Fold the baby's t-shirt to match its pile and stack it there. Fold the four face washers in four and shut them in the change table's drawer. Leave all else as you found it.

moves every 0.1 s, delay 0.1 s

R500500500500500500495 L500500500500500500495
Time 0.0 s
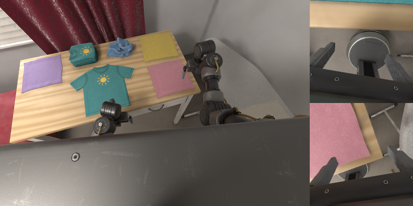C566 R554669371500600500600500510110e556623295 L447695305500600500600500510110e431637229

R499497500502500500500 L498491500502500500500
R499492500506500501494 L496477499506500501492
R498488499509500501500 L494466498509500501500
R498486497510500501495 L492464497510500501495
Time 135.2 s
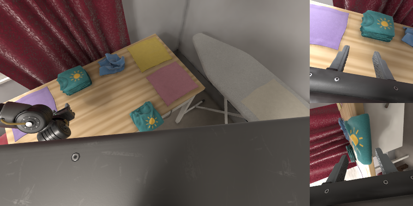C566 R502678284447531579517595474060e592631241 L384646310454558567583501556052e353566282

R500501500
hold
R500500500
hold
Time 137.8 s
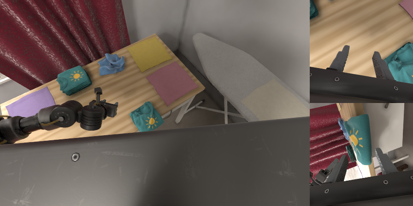C566 R502678284447531579517595474060e592631241 L442654322501579562597515480052e367603269

L513487515504516502500e512525469
L503487516505514504500e512522465
L494488515506513505500e513520463
L485490514506512507500e512519462
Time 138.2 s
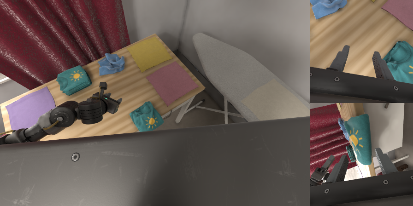C566 R502678284447531579517595474060e592631240 L446650328512576564589520460052e373613256

R500500500 L478493511507510508500e512516460
L471495509507508509500e511513458
L465497505507506511500e511510458
L461498502506505512500e511509460
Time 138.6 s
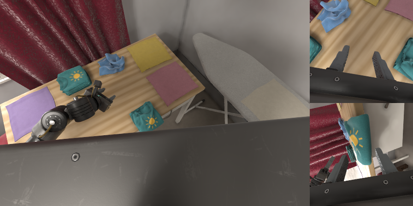C566 R502678284447531579517595474060e592631241 L436648332513572569580533450052e377619241

L459500499505504513500e512507461
L458500496504504513500e512505464
L458501494503503513500e511503466
L461502492503502512500e510502469
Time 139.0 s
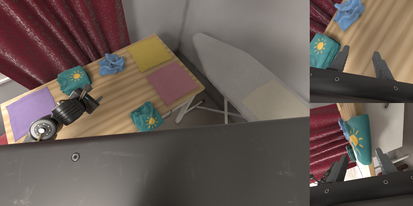C566 R502678284447531579517595474060e592631241 L420648331505569572569550448052e381622226

L463502491502501511500e509501472
L467501490501501510500e508500477
L473501491501501509500e507500481
L479501492500501507500e506500485
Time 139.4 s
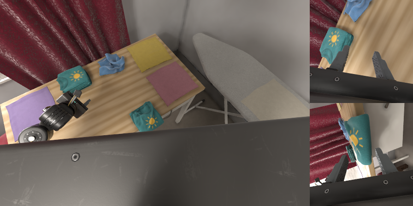C566 R502678284447531579517595474060e592631241 L406649327497567574560560447052e384622215

L485501494500500505500e504500490
L491500497500500503500e503500494
L496500499e502500497
Le501500499
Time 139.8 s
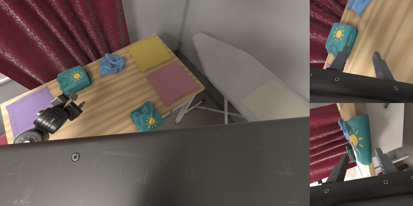C566 R502678284447531579517595474060e592631241 L400649325493567574555564447052e385621211

hold
hold
R495504507
R489508514
R486509518
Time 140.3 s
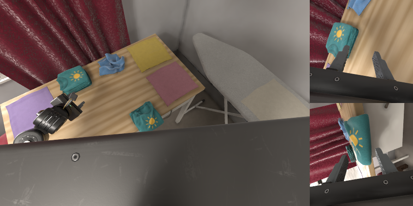C566 R502679284447531579517595474060e592631241 L400649325493567574555564447052e385621211

R487509517
R488507516
R489506516
R490505516
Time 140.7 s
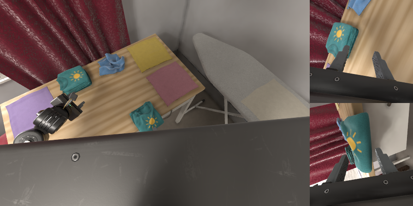C566 R496682291447531579517595474060e586633244 L400649325493567574556564447052e385621210

R490505516
R490504516e490502512
R490503515e490502512
R494502509
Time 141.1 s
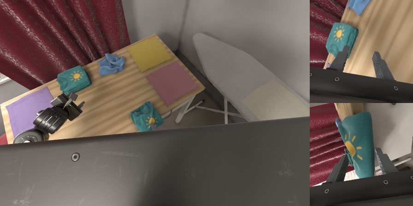C566 R492684298447531579517595474060e582634248 L400649325493567574555564447052e385621211

hold
hold
hold
hold
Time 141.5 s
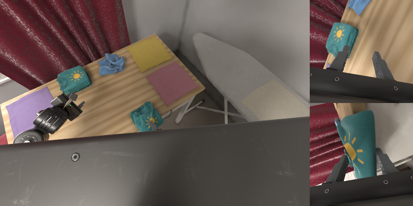C566 R490685300447531579517595474060e581635250 L400649325493567574555564447052e385621211

hold
hold
R500499499
hold
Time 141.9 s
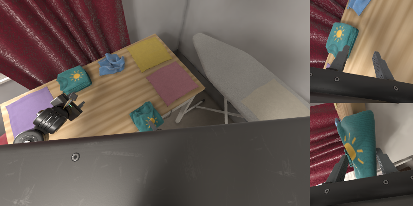C566 R490685300447531579517595474060e581635250 L400649325493567574556564447052e385621210

hold
hold
R500500500500500500490
hold
hold
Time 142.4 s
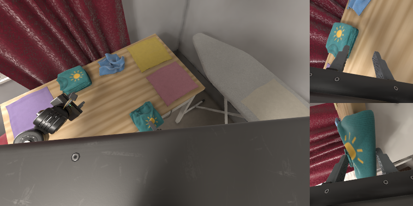C566 R490684300447531579517595474055e581635250 L400649325493567574555564447052e385621210

hold
R500500500500500500490
hold
hold
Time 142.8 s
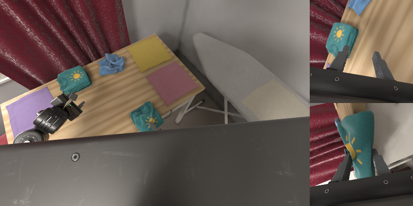C566 R490684300447531579517595474040e581635250 L400649325493567574555564447052e385621211

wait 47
R500500500500500500490
hold
hold
hold
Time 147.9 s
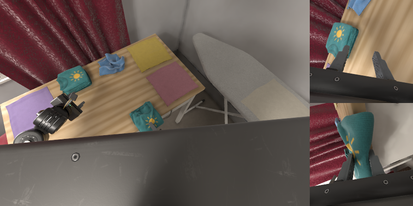C566 R490684300447531579517595474030e581635250 L400649325493567574555564447052e385621211

R500500500500500500490
hold
hold
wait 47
R500500500500500500490
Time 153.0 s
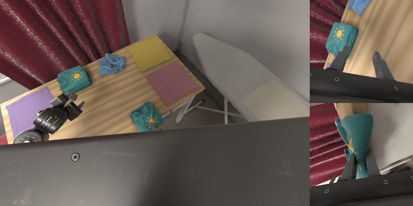C566 R490685300447531579517595474020e581635250 L400649325493567574555564447052e385621211

hold
hold
R500500500500500500497
R500500500500500500494
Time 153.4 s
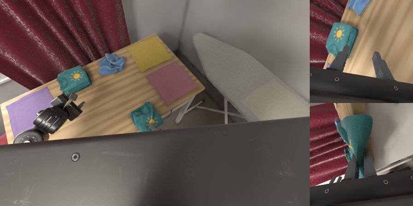C566 R490685300447531579517595474009e581635250 L400649325493567574555564447052e385621211

R500500500500500500495
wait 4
R500496501502500501500
R500491501503500502500
R499489501504500503500
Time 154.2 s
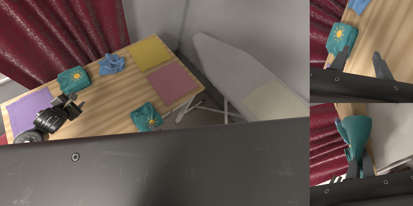C566 R490684300447530579517595475007e581635250 L400649325493567574555564447052e385621211

R499488501504500503500
R499487501505500503500
R499486502505500503500
R499486502505500503500
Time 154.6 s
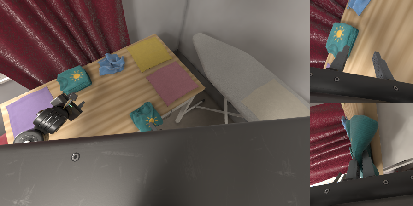C566 R490679300446524581513597480007e581635249 L400649325493567574555564447052e385621211

R499485502504500503500
R498485503504500503500e501500505
R498484504503500502500e500500506
R497483505503500502500e501500506
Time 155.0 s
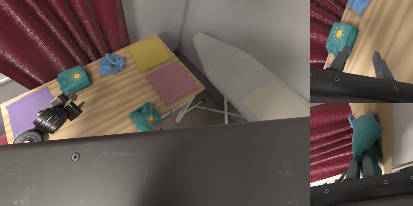C566 R489673301445517582509599486007e581634250 L400649325493567574555564447052e385621211

R497482505503500502500e501499505
R496481506503500502500
R495480506503500502500
R495479508503500502500
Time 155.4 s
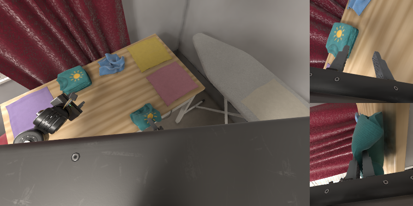C566 R488667303445513583507599489007e582634252 L400649325493567574555564447052e385621210

R495478508503500502500
R494477509503500502500
R494479508503500502500
R496486506
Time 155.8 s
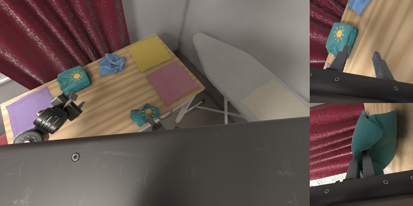C566 R486658307445509583505600493007e582634255 L400649325493567574555564447052e385621210

R499494502
hold
hold
hold
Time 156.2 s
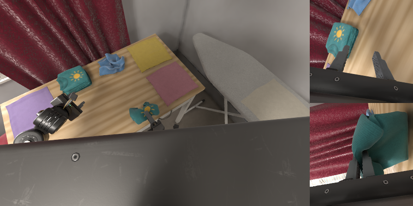C566 R485654308445507583504600494007e582634256 L400649325493567574556564447052e385621210

hold
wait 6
R498493503498500499500e499500507
R496486506497500498500
R495483507496500497500
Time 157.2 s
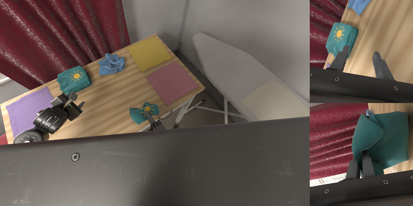C566 R485654308445508583504600494007e582634256 L400649325493567574555564447052e385621211

R496484507496500497500
R496483507496500498500
R496483506497500498500
R497489504498500499500
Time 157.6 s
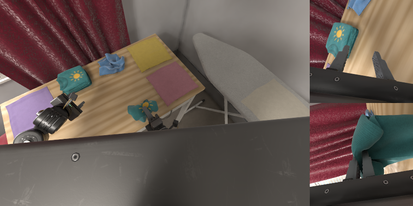C566 R483647311445515582508599488007e581634259 L400649325493567574555564447052e385621211

hold
hold
hold
B500500495
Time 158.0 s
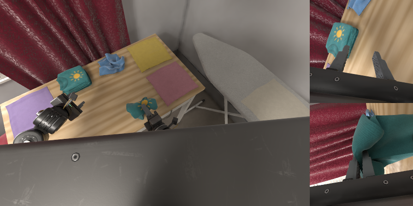C566 R482644312445517582509599486007e581634260 L400649325493567574556564447052e385621210

B500500480
R501500500 L501500501 B500500462
B500500450
B500500448
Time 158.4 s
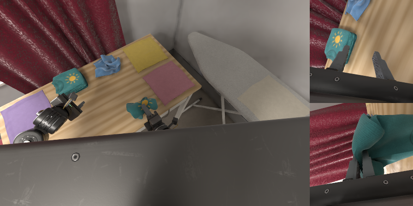C566 R482644312445517582509599486007e581634260 L400649325493567574556564447052e386621211

R501500500 B500500456
B500500472
B503500491
L498500498 B511500500
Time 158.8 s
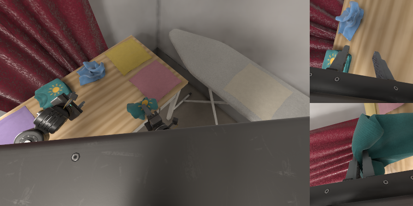C566 R482644312445517582509599486007e580634260 L400649325493567574555564447052e385621211

B524500501
B537500501
R500502506 B547500500
B556500500
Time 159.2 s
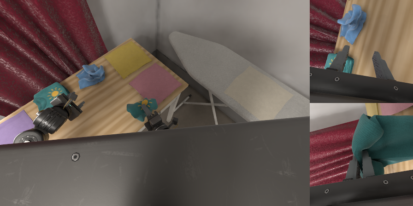C566 R482644313445517582509599486007e581634262 L400649326493567574555564447052e385621212

B561500500
B563500500
B562500500
B558500500
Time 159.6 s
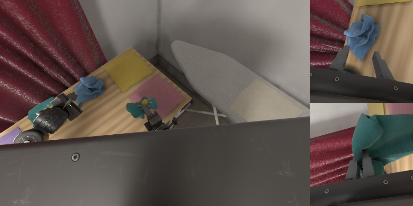C566 R482644312445517582509599486007e581634260 L400649325493567574556564447052e385621210

B551500500
B541500500
B529500500
B516500500
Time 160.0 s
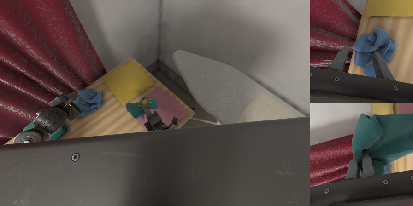C566 R482644312445517582509598485007e581634258 L400650324493567574556564447052e385621209

B504500502
B499500509
B499500518
B500500528
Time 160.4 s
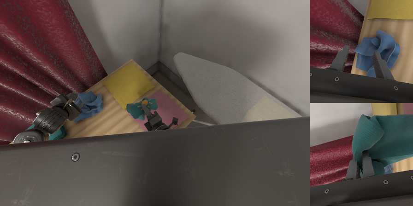C566 R482644312445517582509599486007e581634260 L400649325493567574555564447052e385621211

B500500537
R498500502 B500500545
L499499499 B500500553
B500500561
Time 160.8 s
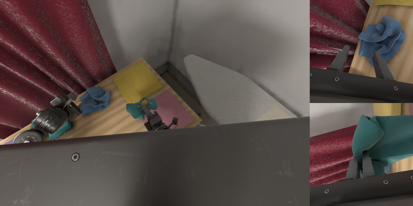C566 R482644312445517582509599486007e580634259 L400649325493567574555564447052e385621210

B500500566
B500500571
L500500500 B500500575
R500500500 B500500579
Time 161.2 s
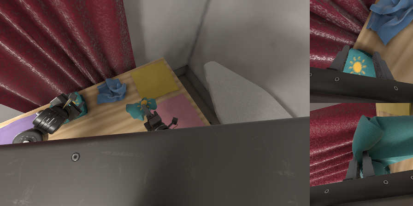C566 R482644312445517582509599486007e580634260 L400649325493567574556564447052e385621211

B500500580
L500500499 B500500582
B500500582
B500500581
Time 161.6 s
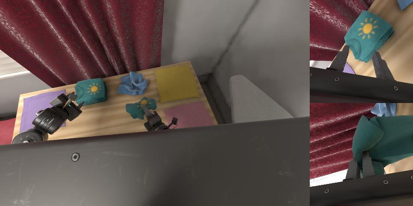C566 R482644312445517582509599486007e580634260 L400649325493567574555564447052e385621210

B500500578
B500500574
B500500571
B500500565
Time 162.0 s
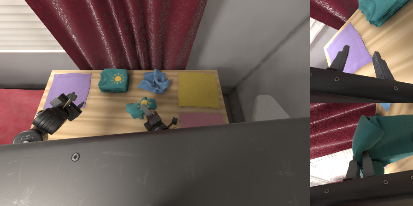C566 R482644312445517582509599486007e580634260 L400649324493567574555564447052e385621210

B500500558
B500500551
R501500500 B500500543
L501500501 B500500535
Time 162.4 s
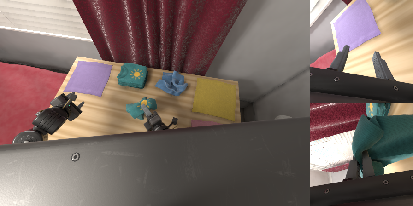C566 R482644312445517582509599486007e580634260 L400649325493567574556564447052e385621210

B500500525
R501500500 B500500516
L501500501 B500500507
hold
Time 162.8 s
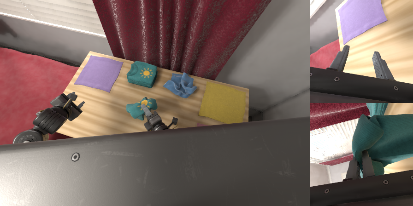C566 R482644312445517582509599486007e580634260 L400649325493567574556564447052e385621210

hold
hold
R500500500500500499500
hold
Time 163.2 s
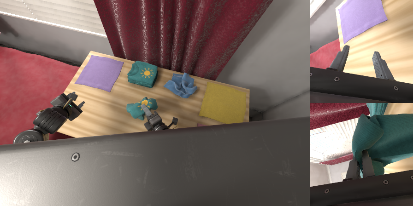C566 R482644312445517582509599486007e580634260 L400649325493567574555564447052e385621211

hold
hold
hold
hold
hold
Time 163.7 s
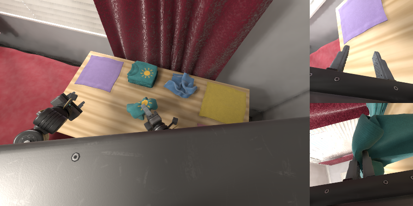C566 R482644312446517582510598486007e580634260 L400649325493567574555564447052e385621211

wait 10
R495496514499498499500
R489492528498497498500
R485489537497496498500
R485490535497495498500e496491539
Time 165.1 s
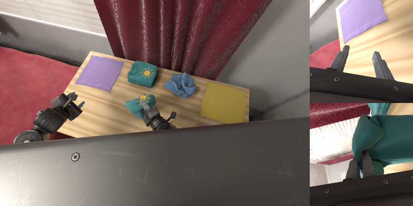C566 R479642319444520580512598484007e579633265 L400649325493567574555564447052e385621211

R486490535497495498500e498488541
R487491533497495497500e498486540
R487492533497495497500e498485538
R487493533498495497500e499484537
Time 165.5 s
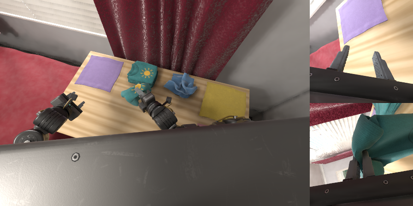C566 R473639333440525576516597481007e578629280 L400649325493567574555564447052e385621211

R487494533497496498500e499482536
R487495532497496498500e499481535
R487495532497495498500
R487497531497495497500
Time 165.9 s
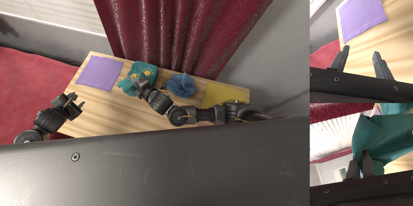C566 R468636346436529571520596479007e577622294 L400649325493567574556564447052e385621210

R487497530497495497500
R487498529497495498500
R487499529498492498500e497479526
R487500529498490498500e497477527
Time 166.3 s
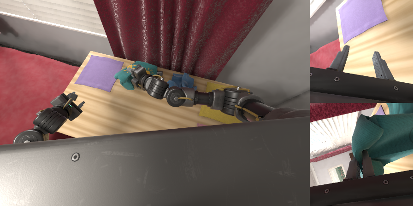C566 R463636359433534566524594477007e575615305 L400649325493567574555564447052e385621211

R488500529499488498500e496476527
R488501528499488498500e493477524
R488501528499488498500
R488501527499488498500
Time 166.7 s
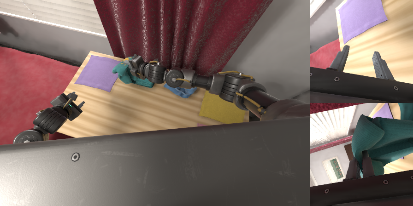C566 R457636371424536554530593480007e573606315 L400649325493567574555564447052e385621211

R488502526499488499500
R488502527499488499500
R488504527499488498500
R488505526499488498500
